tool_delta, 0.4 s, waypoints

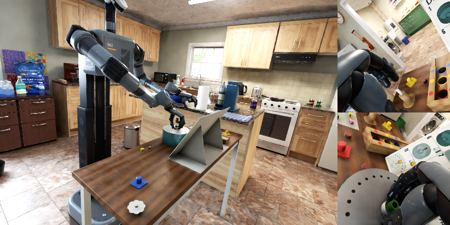R 82 346 1039, 2 100 1, 98 -2 20, 24, tips 17 26 123, 25 68 125, 6 67 125, -14 43 57. L 198 251 1275, 43 90 0, -89 42 15, 50, tips 17 -14 124, 27 -80 125, 6 -80 125, -13 -40 66. Camera 451, 2 24 97, 100 -9 0

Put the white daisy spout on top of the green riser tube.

R472487467493499507535t500480500i501519500m500520500r500498508 L500500500500500500501t500500500i500500500r500500500
